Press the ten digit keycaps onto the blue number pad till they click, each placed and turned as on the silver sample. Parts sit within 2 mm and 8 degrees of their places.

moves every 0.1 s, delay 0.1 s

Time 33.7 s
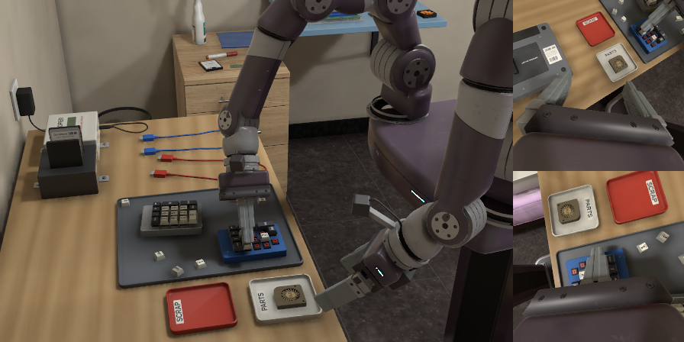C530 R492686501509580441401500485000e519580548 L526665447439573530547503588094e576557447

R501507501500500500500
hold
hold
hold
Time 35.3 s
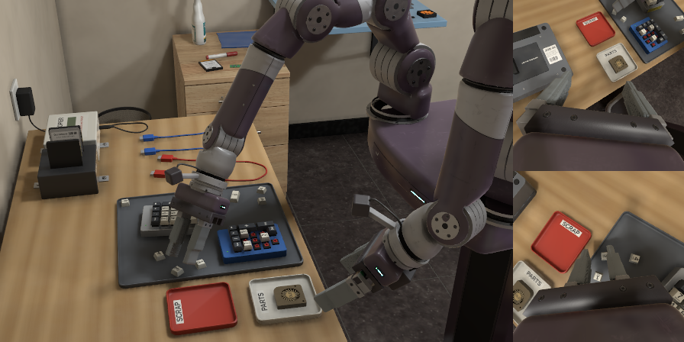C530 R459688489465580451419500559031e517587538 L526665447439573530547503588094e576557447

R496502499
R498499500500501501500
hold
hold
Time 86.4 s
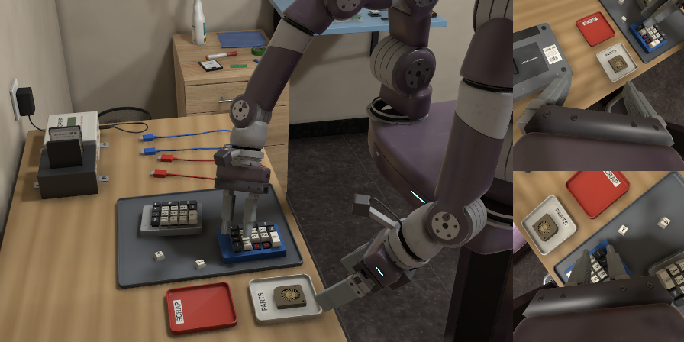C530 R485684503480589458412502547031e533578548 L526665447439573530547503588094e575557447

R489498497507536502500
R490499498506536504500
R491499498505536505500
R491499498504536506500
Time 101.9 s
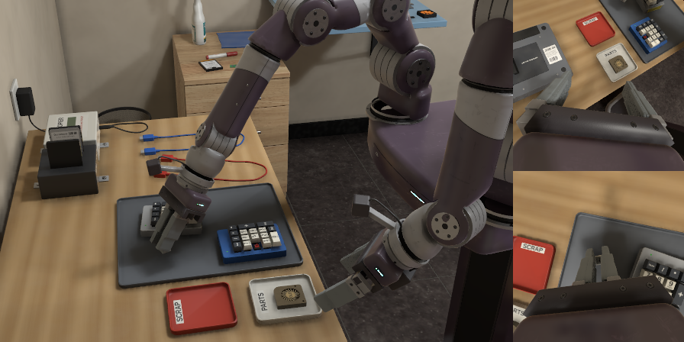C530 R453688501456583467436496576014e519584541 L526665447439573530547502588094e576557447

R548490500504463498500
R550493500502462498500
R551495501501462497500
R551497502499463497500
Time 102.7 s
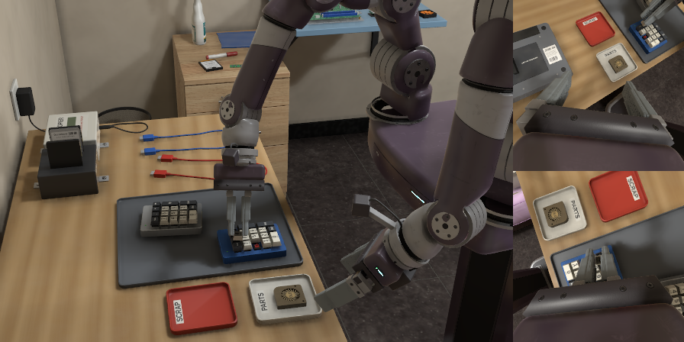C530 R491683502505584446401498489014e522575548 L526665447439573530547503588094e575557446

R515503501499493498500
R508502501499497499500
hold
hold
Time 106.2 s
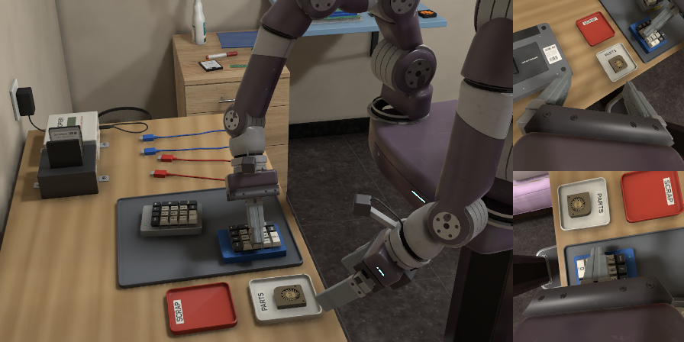C530 R497687502512583445403500478000e520578547 L527665447439573530547503588094e575557446

hold
hold
R501499502
R504489504
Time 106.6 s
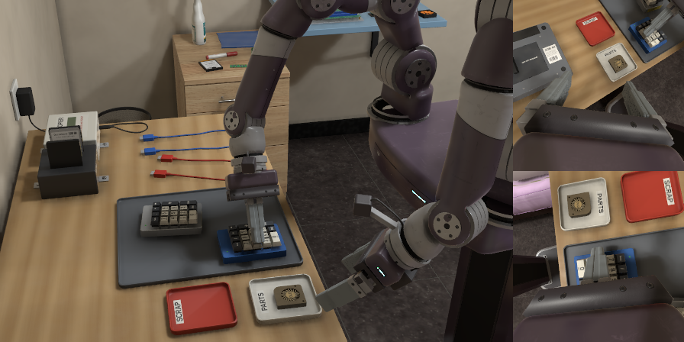C530 R497687502512583445403500478000e521578547 L526665447439573530547503588094e575557446

R510472508
R517459513500500500540
R521454516500500500540
R522456517500499500540
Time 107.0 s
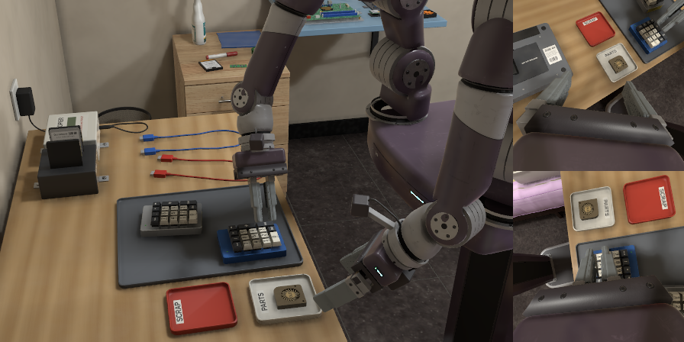C530 R503672506511583445402499478040e531566552 L526665447439573530547503588094e576557447

R520463516500499499540
R518471513500499499539
R513483509
R509493506e505493503
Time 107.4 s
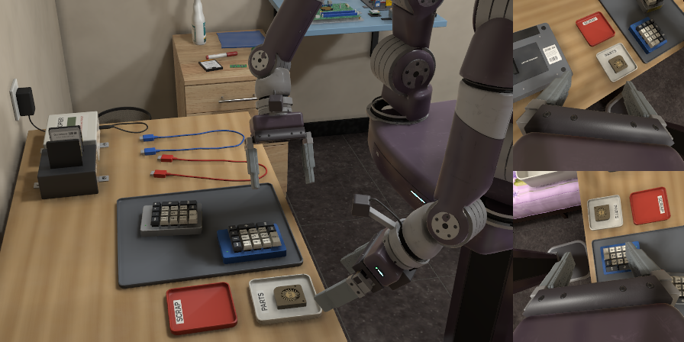C530 R509660512512583445403499478094e542557558 L526665447439573530547502588094e575557446

R504498504e499497501
Re498499500
hold
hold
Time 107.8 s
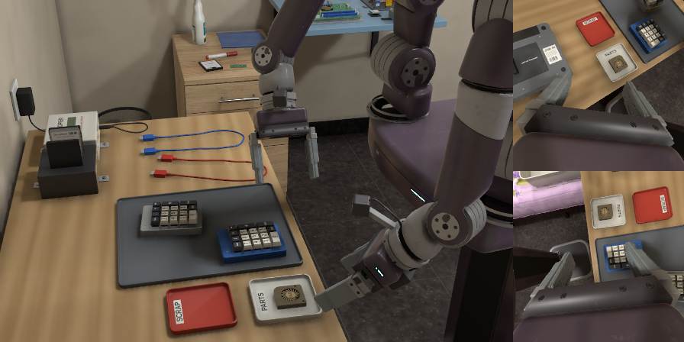C530 R510659513512583445403500477094e542556558 L526665447439573530547502588094e575557446

hold
hold
R501500500
hold
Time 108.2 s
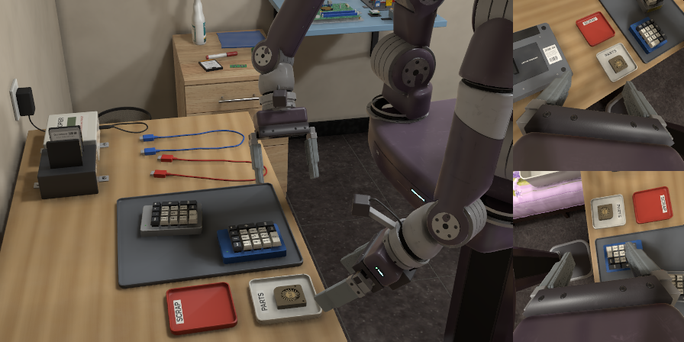C530 R510659513512583445403500477094e542556558 L526665447439573530547503588094e575557446

hold
hold
hold
hold
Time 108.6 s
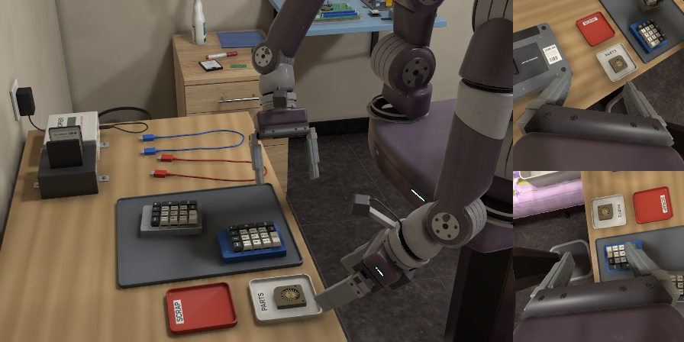C530 R510659513512583445403500477094e542556558 L526665447439573530547503588094e575557446

done
